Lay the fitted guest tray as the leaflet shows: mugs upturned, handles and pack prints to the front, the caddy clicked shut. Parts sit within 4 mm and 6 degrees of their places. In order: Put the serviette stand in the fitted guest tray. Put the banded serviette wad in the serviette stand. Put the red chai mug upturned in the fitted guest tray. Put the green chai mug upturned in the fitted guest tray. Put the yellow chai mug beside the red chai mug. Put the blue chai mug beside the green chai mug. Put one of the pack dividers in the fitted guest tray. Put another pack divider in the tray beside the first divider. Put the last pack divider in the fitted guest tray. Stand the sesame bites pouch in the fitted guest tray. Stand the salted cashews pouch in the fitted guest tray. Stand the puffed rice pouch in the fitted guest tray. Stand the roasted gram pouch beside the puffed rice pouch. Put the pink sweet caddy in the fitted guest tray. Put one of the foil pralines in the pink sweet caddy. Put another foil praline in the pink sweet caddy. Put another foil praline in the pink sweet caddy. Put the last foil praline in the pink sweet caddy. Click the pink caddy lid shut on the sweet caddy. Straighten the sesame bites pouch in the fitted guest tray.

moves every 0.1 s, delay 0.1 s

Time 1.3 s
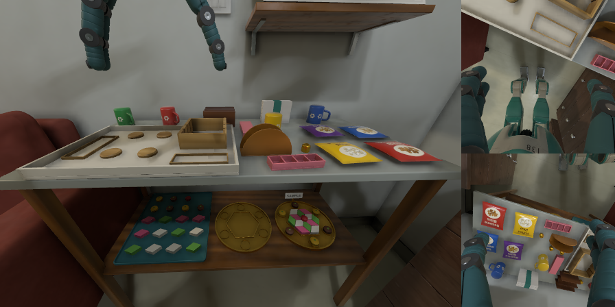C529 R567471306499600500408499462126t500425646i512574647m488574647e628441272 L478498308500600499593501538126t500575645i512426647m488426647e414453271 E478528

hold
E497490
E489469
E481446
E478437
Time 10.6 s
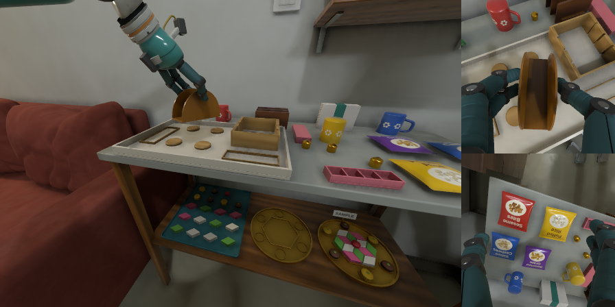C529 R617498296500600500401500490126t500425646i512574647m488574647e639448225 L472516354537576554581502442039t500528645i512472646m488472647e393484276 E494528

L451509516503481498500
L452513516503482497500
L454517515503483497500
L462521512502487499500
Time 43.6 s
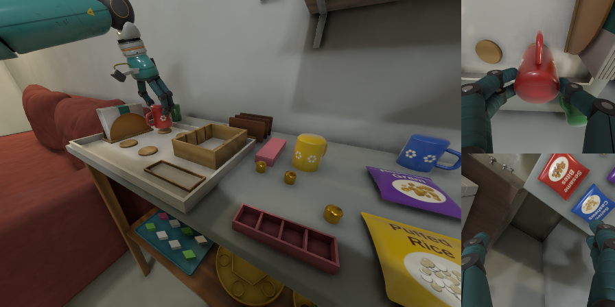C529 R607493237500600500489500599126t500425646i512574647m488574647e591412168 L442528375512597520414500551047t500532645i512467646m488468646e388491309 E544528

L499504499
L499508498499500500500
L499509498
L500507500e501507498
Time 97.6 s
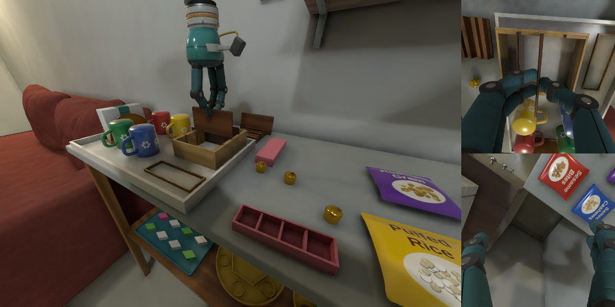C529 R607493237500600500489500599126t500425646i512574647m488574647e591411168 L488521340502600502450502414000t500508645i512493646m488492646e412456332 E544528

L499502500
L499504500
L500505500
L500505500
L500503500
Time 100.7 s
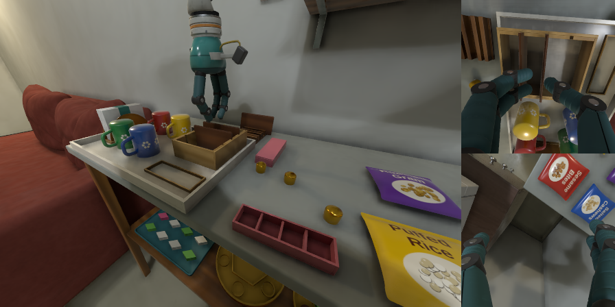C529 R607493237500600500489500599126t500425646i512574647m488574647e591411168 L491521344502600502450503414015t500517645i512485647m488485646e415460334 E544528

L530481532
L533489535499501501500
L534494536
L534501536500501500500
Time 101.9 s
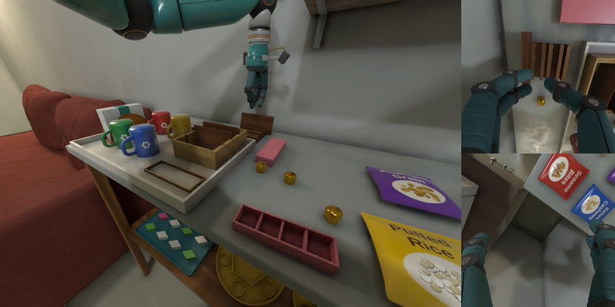C529 R607493237500600500489500599126t500425646i512574647m488574647e591411168 L518523372500600499447499415015t500517645i512485647m488485646e451475343 E544528

L504511507499501500500
L509521513499501501500
L509525513499501501500
L507521510499501501500
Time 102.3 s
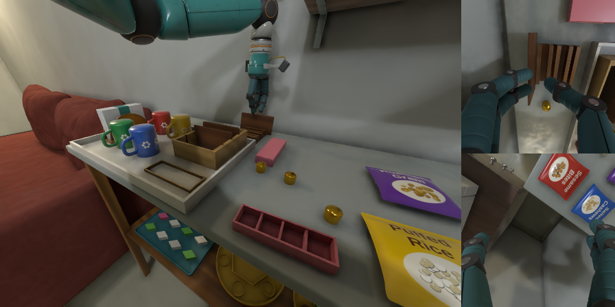C529 R607494237500600500489500599126t500425646i512574647m488574647e591411168 L521530376499600498446497416015t500517645i512485647m488485646e456478342 E544528

L503513506
hold
L500500500
hold
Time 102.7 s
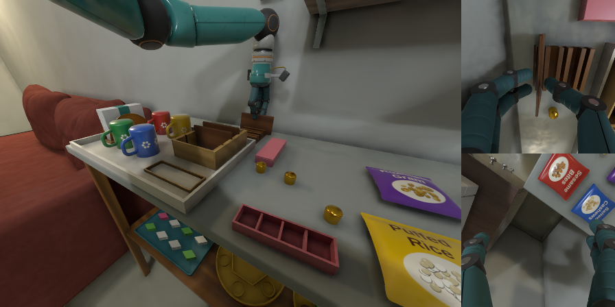C529 R607493237500600500489500599126t500425646i512574647m488574647e591411168 L522534378498600497446497416015t500517645i512485647m488485646e458480342 E544528

Lt500496500i500505500m500504500
Lt500495500
Lt500495500i500505500m500505500
Lt500495500i500506500m500505500
Lt500495500i500506500m500505500
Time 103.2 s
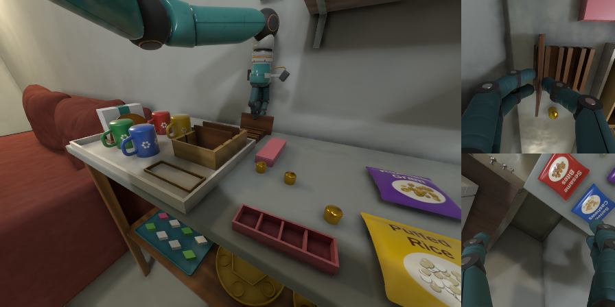C529 R607493237500600500489500599126t500425646i512574647m488574647e591411168 L522534378498600497446497416006t500512645i512489647m488489646e458480342 E544528

Lt500495500i500506500m500505500
Lt500501500i500501499m500505500
Lt500494497i500506497m500504498
Lt500488494i500510495m500507496
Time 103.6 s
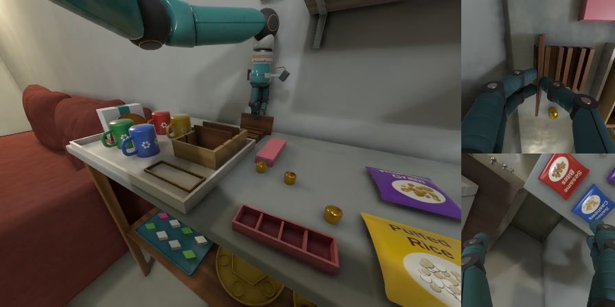C529 R607494237500600500489500599126t500425646i512574647m488574647e591411168 L522534378498600497446497416002t500511646i512492647m488493647e458480342 E544528

Lt500483492i500512495m500509495
L500498500
L500490500m500510495
L500481500i500512494
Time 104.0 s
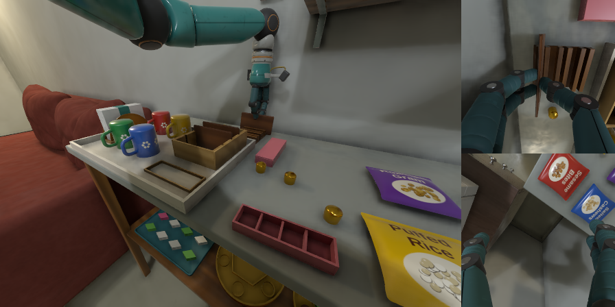C529 R607494237500600500489500599126t500425646i512574647m488574647e591411168 L522533378498600497446497416000t500508645i512493647m488493646e458479342 E544528

L497482495
L493486488
L487480484500499500500e478490502
L483470480501499499500e472484502
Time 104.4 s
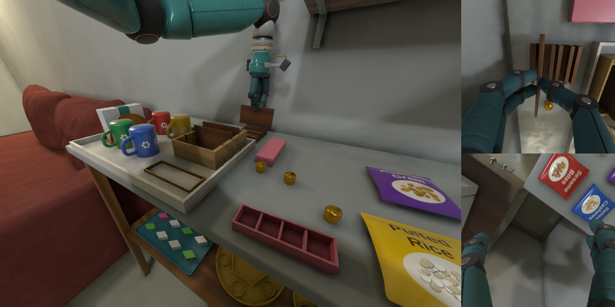C529 R607493237500600500489500599126t500425646i512574647m488574647e591411168 L520525374498600498446497416000t500509645i512493647m488493646e453475343 E544528

L476470473
L470477466501500499500
L466486462501499499500
L465490461501499499500
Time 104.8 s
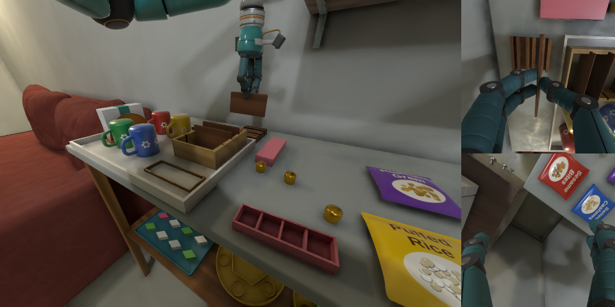C529 R607493237500600500489500599126t500425646i512574647m488574647e591411168 L509514362500600500447500415000t500508645i512493647m488493646e435469341 E544528

L465495460
L465499459500500499500
L466505460501500499500
L467511462501499499500
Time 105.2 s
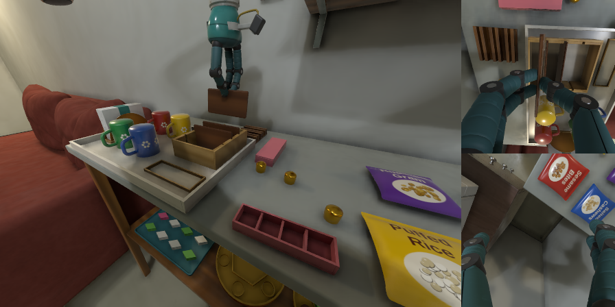C529 R607493237500600500489500599126t500425646i512574647m488574647e591411168 L493512345502600503447503415000t500508645i512493647m488493646e416459334 E544528

L474518469
L482521477
L491515488500500500500
hold
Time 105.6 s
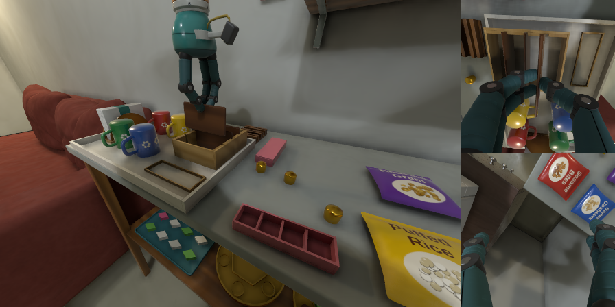C529 R607493237500600500489500599126t500425646i512574647m488574647e591411168 L483519332502600503448504414000t500508645i512493647m488493646e407449327 E544528

hold
hold
L500501501501500499500
L500502500502499498500
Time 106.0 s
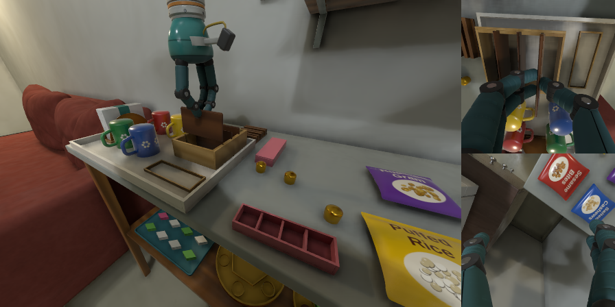C529 R607493237500600500489500599126t500425646i512574647m488574647e591411168 L483520332503600504449505414000t500508645i512493647m488493646e407448327 E544528

L499502500502499498500
L499502500502499498500
hold
hold
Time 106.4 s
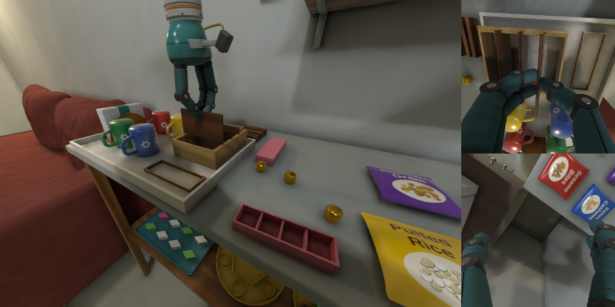C529 R607493237500600500489500599126t500425646i512574647m488574647e591411168 L482521332506600507450509414000t500508645i512493647m488493646e406446325 E544528

hold
L500503499
L501505499
L501505500
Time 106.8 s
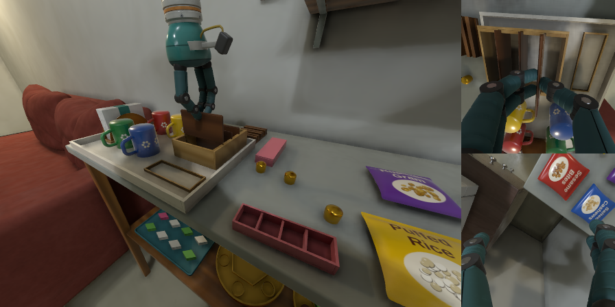C529 R607493237500600500489500599126t500425646i512574647m488574647e591411168 L483522332506600507450509414000t500508645i512493647m488493646e406447326 E544528

L500505500501500500500
hold
hold
L500500500
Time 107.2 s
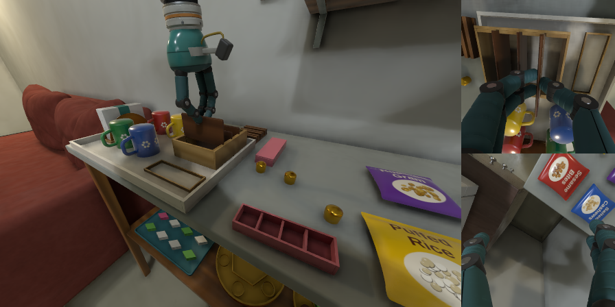C529 R607493237500600500489500599126t500425646i512574647m488574647e591411168 L483523332506600508450510414000t500508645i512493647m488493646e406447326 E544528

hold
L500501500
L500505500
L499510500
L499515500
L500517500
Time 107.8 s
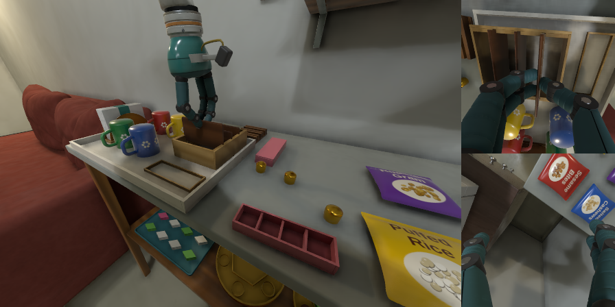C529 R607493237500600500489500599126t500425646i512574647m488574647e591411168 L482527332506600508450510414000t500508645i512493646m488493646e407450327 E544528

L500517500
L500513500
L500507500
hold
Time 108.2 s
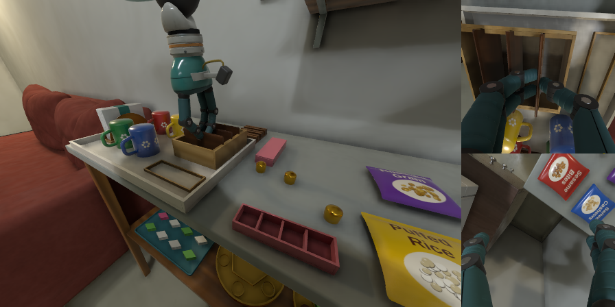C529 R607493237500600500489500599126t500425646i512574647m488574647e591411168 L483533332506600508450510414000t500508645i512493646m488493646e407453328 E544528

hold
R500488499508500495500 Lt500489495i500508497m500508497
R500476498515500491500 L500499500t500496498i500503499m500503499
R499473498517500490500 L499489499t500501500i500499500m500499500
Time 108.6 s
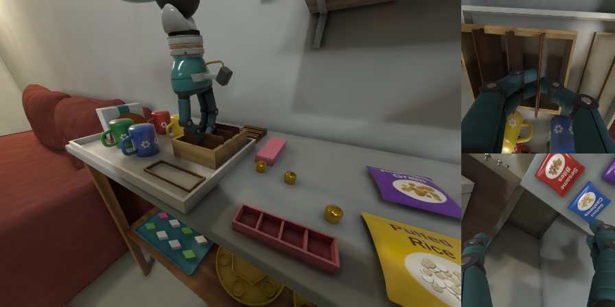C529 R607488236507599511488490599126t500425646i512574647m488574647e590412159 L483533332506600508450510414000t500509645i512493647m488492646e407453328 E544528

R499476499516500491500 L499478499499500500500t500502500i500498500m500498500
R499474499514500492500e481494471 L500470501t500503500i500497500m500497500
R499465499509500494500e480490481 L500461504499500501500t500504500i500496500m500496500
R500459499506500495500e484494485 L500455508498500502500t500504500i500495500m500496500
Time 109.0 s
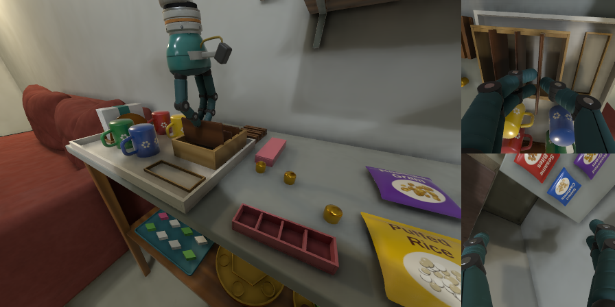C529 R606476236518593531486471595126t500425646i512574647m488574647e584412146 L482520332505600507450509414006t500512646i512490647m488489647e406446325 E544528

R500463499511500493500e486502477 L500456514497500502500
R500468499517500490500e480504469 L500459520497500502500m500498500
R499467499517500490500e477503471 L500462527497500502500t500501500
R498464499514500492500e479503478 L500469533497500502500
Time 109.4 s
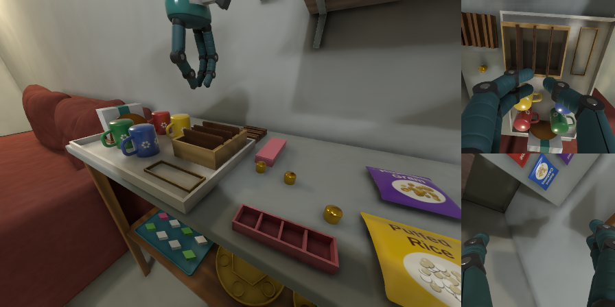C529 R606460236529582549482454587126t500425646i512574647m488574647e576413135 L482501341503600502450503414012t500515646i512486647m488486647e407445326 E544528

R499463500508500495500 L501487533498500502500e511517513
R500467501 L501502527499500502500
R501480501 L501505516
R500493500500500500500
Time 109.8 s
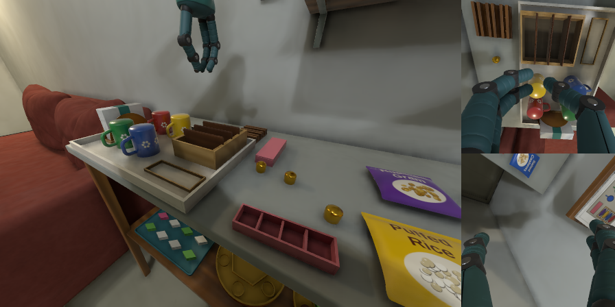C529 R606446236532577555479449583126t500425646i512574647m488574647e572412132 L483499352500600499450500414013t500516646i512486647m488486647e411451330 E544528

L500500500
hold
hold
B497503500
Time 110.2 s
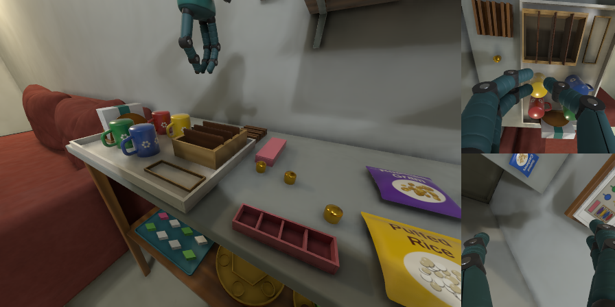C529 R606446236533577555479449583126t500425646i512574647m488574647e572412132 L483499352500600500450500414013t500516646i512486647m488486647e411451330 E544528

B493508500
B488514501
B483520501
B479525501
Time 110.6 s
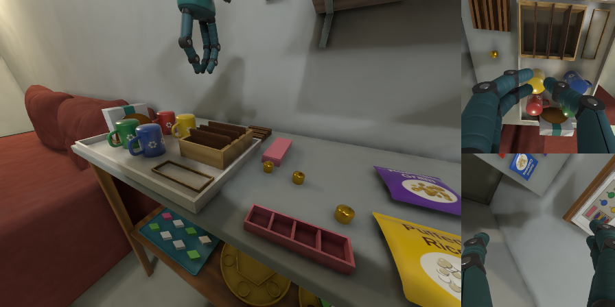C529 R606446236532577555479449583126t500425646i512574647m488574647e572412132 L483499352500600500450500414013t500516646i512486647m488486647e411451330 E544528

R499500500 B475529501
B473532501
B471534501
B470535501
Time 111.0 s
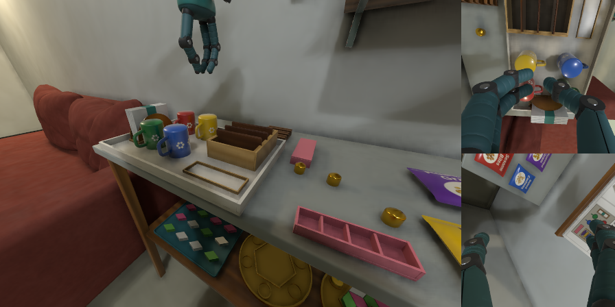C529 R606446236532577555479449583126t500425646i512574647m488574647e572412132 L483499352500600500450500414013t500516646i512486647m488486647e411451330 E544528

B470535501
B470535501
B471533501
B474530501
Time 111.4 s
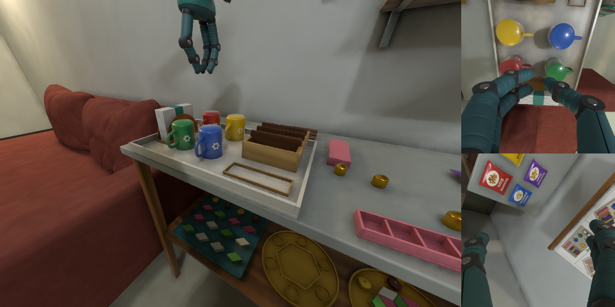C529 R606446236533577555479449583126t500425646i512574647m488574647e573412132 L483499352500600500450500414013t500516646i512486647m488486647e412451330 E544528

B477527501
B481522501
B485517501
B490512501
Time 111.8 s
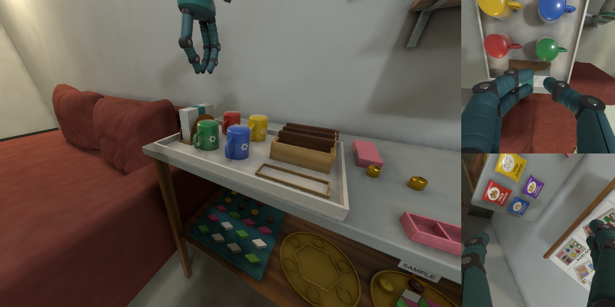C529 R606446236533577555479449583126t500425646i512574647m488574647e573412132 L483499352501600500450500414013t500516646i512486647m488486647e412451330 E544528

B494507500
hold
hold
hold
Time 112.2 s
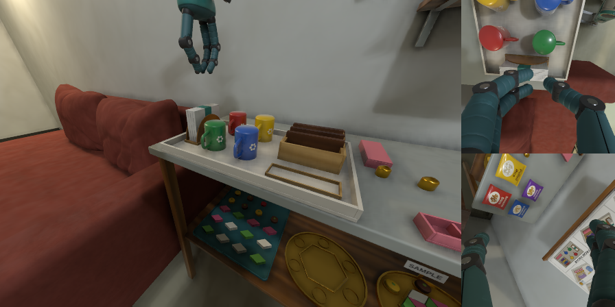C529 R606446236533577555479449583126t500425646i512574647m488574647e572412132 L483499352500600500450500414013t500516646i512486647m488486647e411451330 E544528

hold
hold
E498500
E483500
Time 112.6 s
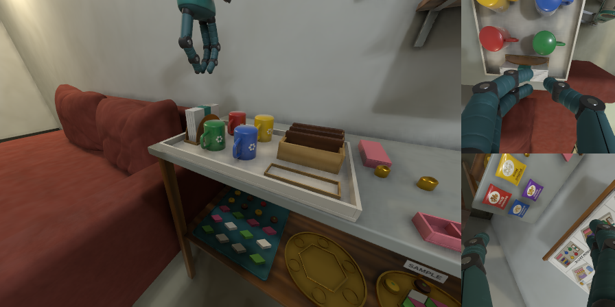C529 R606446236533577555479449583126t500425646i512574647m488574647e573412132 L482499352500600500450500414013t500516646i512486647m488486647e411451330 E544528

E454500
E420500
E392500
E377500
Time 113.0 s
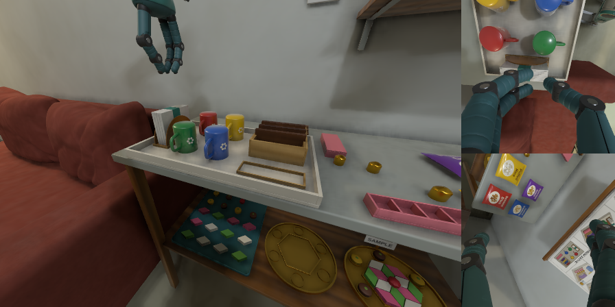C529 R599446266516577562457449574126t500425646i512574647m488574647e596412156 L448499343500600500476500403013t500516646i512486647m488486647e386451302 E528528

E379500
E397500
E430500
hold
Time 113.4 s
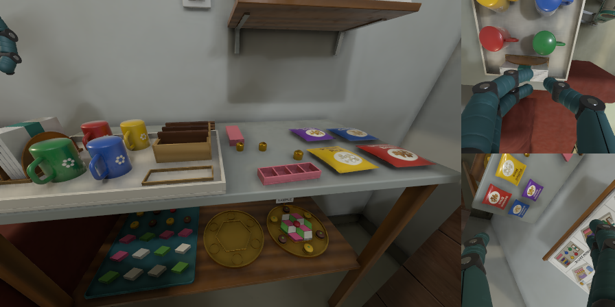C529 R571446306486577563428449547126t500425646i512574647m488574647e617412207 L401499307500600500522500402013t500516646i512486647m488486647e364451243 E501528

hold
hold
hold
hold
hold
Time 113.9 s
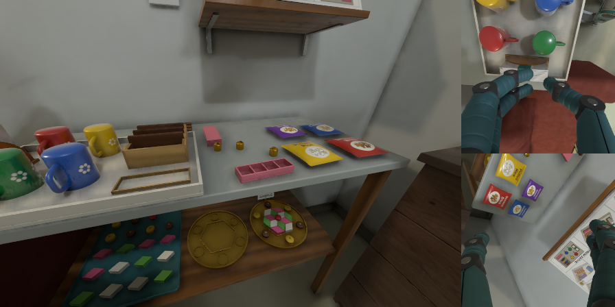C529 R566446310483577562426449543126t500425646i512574647m488574647e618412213 L397499302500600500527500404013t500516646i512486647m488486647e363451236 E498528

R499499501500500502500t500501500i500499500m500499500
R495492503502497510500t500509500i500495500m500495500
R492485506504495518500t500505500
R491481509506494524500t500504500i500496500m500496500e521526505
R490480511507494526500t500502500i500496500m500496500e513518498
